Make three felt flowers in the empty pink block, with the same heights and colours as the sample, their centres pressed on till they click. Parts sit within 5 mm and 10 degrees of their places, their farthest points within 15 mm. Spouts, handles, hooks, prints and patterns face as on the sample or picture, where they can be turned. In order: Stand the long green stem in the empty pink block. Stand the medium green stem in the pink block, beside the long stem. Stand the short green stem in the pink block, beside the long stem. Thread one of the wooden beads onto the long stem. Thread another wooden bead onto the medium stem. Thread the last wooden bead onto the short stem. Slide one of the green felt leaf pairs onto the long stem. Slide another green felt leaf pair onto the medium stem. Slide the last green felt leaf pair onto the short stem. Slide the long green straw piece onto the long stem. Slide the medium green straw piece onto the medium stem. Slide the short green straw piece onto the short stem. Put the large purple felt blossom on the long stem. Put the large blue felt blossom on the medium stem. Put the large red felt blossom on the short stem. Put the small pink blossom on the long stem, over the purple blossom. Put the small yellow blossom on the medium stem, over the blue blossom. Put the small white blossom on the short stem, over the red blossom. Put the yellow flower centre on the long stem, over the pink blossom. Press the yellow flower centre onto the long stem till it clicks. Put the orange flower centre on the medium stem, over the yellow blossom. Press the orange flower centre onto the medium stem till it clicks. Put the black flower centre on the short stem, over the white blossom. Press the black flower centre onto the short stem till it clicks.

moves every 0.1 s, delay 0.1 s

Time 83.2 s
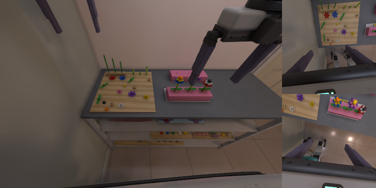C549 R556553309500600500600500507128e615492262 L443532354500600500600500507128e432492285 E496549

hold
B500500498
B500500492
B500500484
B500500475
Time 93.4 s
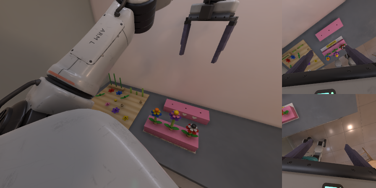C540 R596557227500600500562500422128e592495153 L558540359501600495564496424128e496499327 E551540

L462510540499497497500e466516526
L457510543501496496500e461518527
L452508544503494496500e457520525
L446506545504493495500e454521521
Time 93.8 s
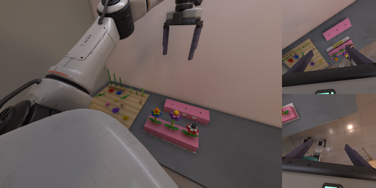C540 R596557227500600500562500422128e592495153 L542544376506600494567491426128e481506339 E551540

L441504546505492495500e453522517
L435502546506490495500e453523513
L430500544508488495500e451522509
L425499541509486496500e450522503
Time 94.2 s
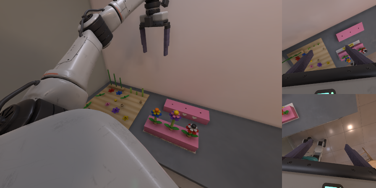C540 R596557227500600500562500422128e592495152 L516546396515599503575491435128e461516347 E551540

L422497536510485497500e453521500
L421495530510485498500e456519496
L421494524509485499500e460517493
L424493518508485500500e464514490
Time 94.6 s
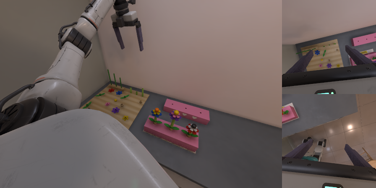C540 R596557227500600500562500422128e592495153 L482545412518596520587494452128e440525347 E551540

L429494512508485500500e468512491
L437494507507487501500e473512490
L448494503506489501500e479509492
L461495501504491501500
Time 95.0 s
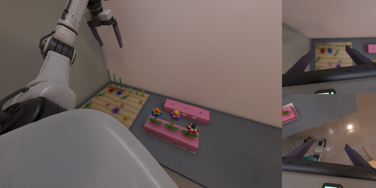C540 R596557227500600500562500422128e592495153 L451542418513593535596498471128e425531343 E551540

L473497500502494501500
L487499500501497501500
L496500500
hold
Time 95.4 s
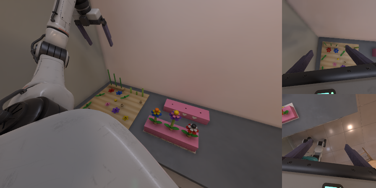C540 R596557227500600500562500422128e592495153 L438541418508591540598500480128e421532340 E551540

hold
L500495500
L500491501
L499496504500499500500
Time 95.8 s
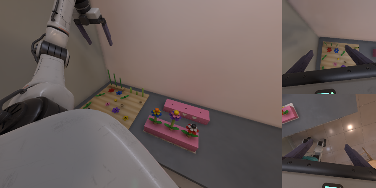C540 R596557227500600500562500422128e592495153 L438539418508592540598500481128e421532341 E551540

L497507508500499500460
L495522511499498500460
L494534513499497500460
L494542513499496500500
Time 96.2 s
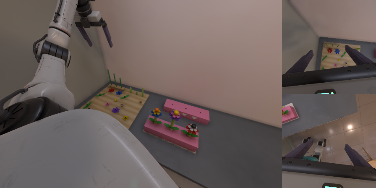C540 R596557227500600500562500422128e592495153 L437545422507592539599500483128e422532341 E551540

L494546512498495500460
L495548510498494500460
L495548510498494500460
L495546509499495500464
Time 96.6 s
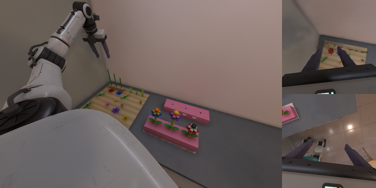C540 R596557227500600500562500422128e592495153 L434565427503593537600500491055e416536338 E551540

L496543508499496500500
L498536506499497500500
L498528506499498499500
L499519505
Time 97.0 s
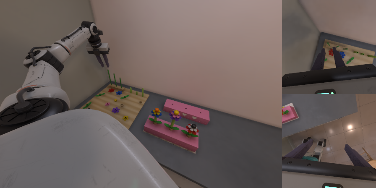C540 R596557227500600500562500422128e592495153 L433583430501594535600500497030e414538336 E551540

L500512503500500500500
L500506501
hold
hold
